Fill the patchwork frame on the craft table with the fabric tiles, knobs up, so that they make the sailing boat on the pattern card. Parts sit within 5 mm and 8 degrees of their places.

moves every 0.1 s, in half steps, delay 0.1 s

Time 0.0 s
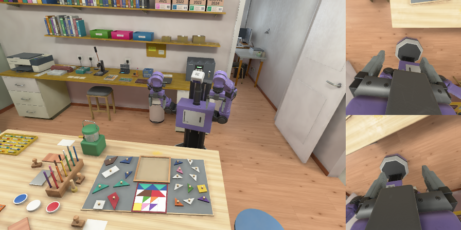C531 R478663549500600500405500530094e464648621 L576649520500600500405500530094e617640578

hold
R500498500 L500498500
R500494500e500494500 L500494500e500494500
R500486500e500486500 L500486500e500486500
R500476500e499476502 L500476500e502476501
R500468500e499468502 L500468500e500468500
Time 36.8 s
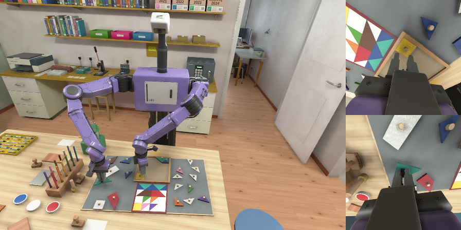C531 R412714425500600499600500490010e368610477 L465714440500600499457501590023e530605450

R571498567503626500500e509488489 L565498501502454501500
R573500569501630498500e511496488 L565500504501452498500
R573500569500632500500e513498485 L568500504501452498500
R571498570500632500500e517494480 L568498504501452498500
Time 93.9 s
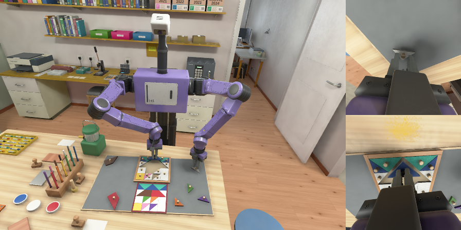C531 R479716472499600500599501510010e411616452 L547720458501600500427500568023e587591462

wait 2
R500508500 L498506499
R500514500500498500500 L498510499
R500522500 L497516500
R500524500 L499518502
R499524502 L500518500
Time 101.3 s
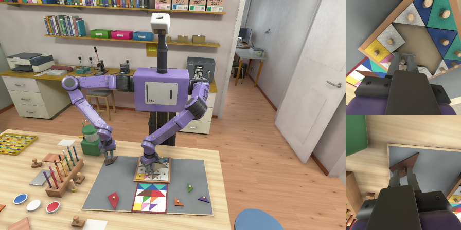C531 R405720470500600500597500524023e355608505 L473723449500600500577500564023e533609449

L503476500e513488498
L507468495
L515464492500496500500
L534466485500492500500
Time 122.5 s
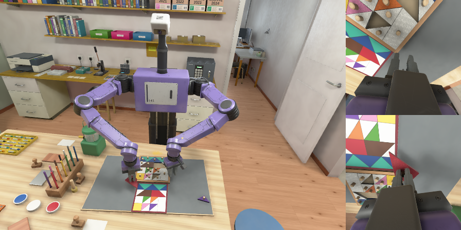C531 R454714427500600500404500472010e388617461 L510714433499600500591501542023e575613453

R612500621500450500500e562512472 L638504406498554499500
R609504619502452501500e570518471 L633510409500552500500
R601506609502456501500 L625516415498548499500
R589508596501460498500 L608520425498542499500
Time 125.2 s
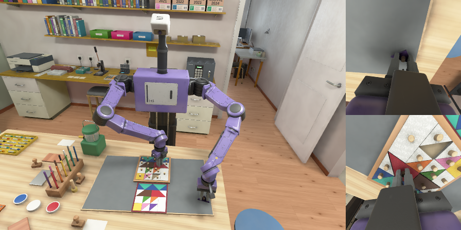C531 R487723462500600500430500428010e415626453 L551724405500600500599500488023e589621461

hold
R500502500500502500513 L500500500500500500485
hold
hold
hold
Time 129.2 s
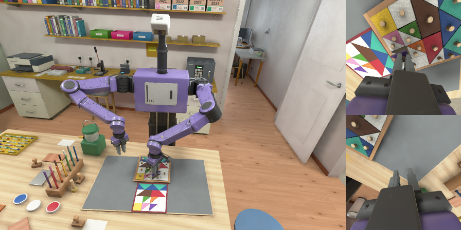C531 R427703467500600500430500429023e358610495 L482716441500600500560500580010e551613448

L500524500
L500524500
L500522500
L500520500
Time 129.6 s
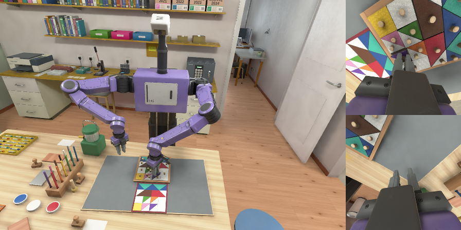C531 R427703467500600500430500429023e358610495 L482719441500600500560500580010e550615448

L499516502
L500512500
L500508500
L501506498
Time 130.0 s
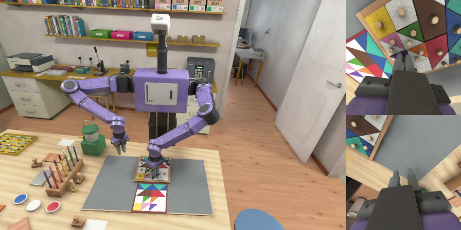C531 R427703467500600500430500429023e358610495 L482722441500600500560500580010e549617448

L500504500
hold
hold
L502502501500500500513
hold
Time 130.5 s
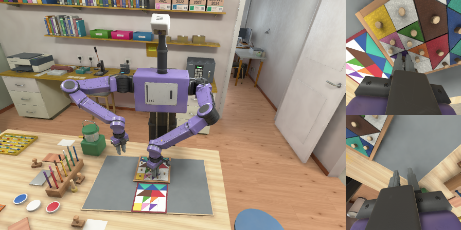C531 R427703467500600500430500429023e358610495 L482723441500600500560500580013e549618448

hold
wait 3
L500498500
L500492500
L500484500e506496500
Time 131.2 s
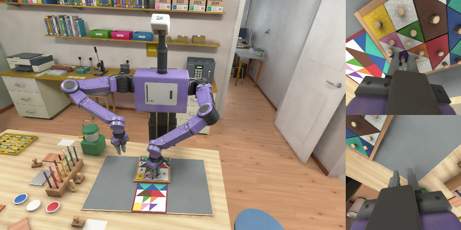C531 R427703467500600500430500429023e358610495 L482723441500600500560500580023e549617448

L500470500e511488499
L500458500
L500454500
L500458500
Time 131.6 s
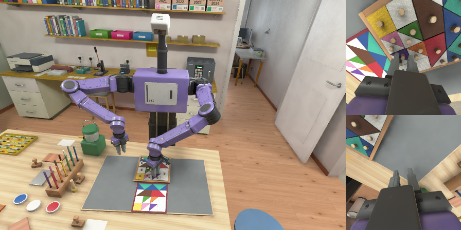C531 R427703467500600500430500429023e358610495 L482718441499600500560500580023e551614448

L500470500
L500482500
hold
hold
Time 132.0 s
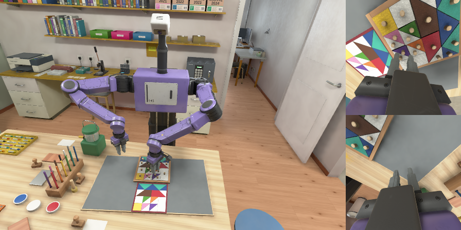C531 R427703467500600500430500429023e358610495 L482713441500600500560500580023e552611448

hold
R500500500500500500540 L507498504500500500540
R500500500500500500540 L516496509500500500540
R500500500500500500540 L535490517500500500540
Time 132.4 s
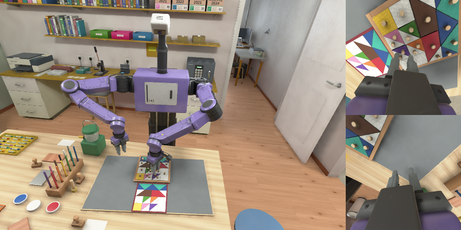C531 R427703467500600500430500429059e358610495 L483713441500600500560500580023e553611448

R500498500500500500535 L556484527500500500540e549478505
L581476541500500500540e575472512
L603470553500500500540e596462520
R502500501 L620466563501500498535e613458532
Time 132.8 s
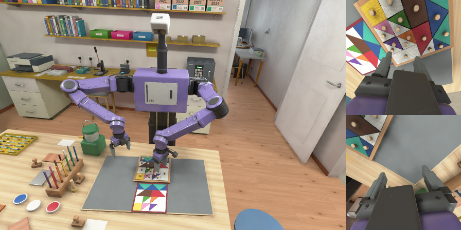C531 R427703467500600500430500429094e358609495 L492710446499600500560501580068e559608449

L632462568e622454546
L631464566e623460557
L620466563e618466566
L601472554e604476567
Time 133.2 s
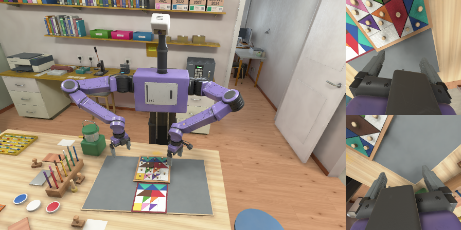C531 R427703467500600500430500429094e358610495 L516703458499600500560500580094e584599458

L584476544
L562482533
L544488523
L528494514
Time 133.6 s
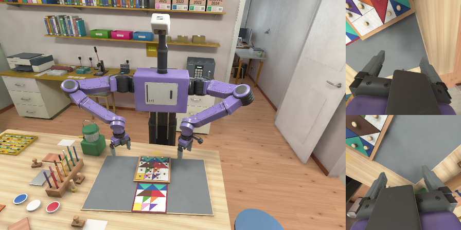C531 R427703467500600500430500429094e358610495 L528700464500600500560500580094e597597468

hold
L507498504
L502500501500500500500
hold
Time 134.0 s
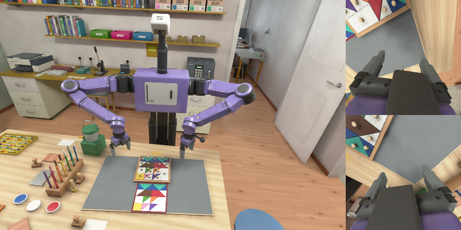C531 R427703467500600500430500429094e358610495 L530699465500600500560500580094e598596469

L500500500
hold
hold
hold
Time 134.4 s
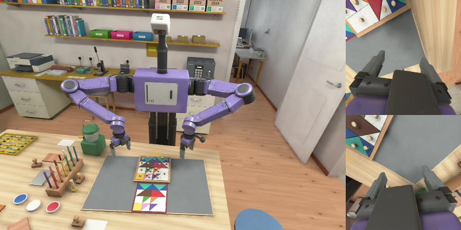C531 R427703467500600500430500429094e358610495 L530699465500600500560500580094e599596470

hold
hold
hold
hold
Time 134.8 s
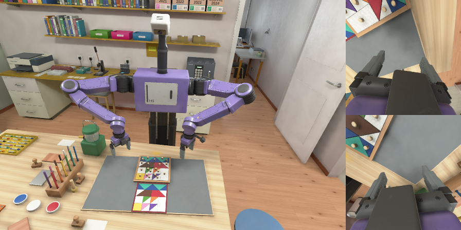C531 R427703467500600500430500429094e358610495 L530699465500600500560500580094e599596470

done
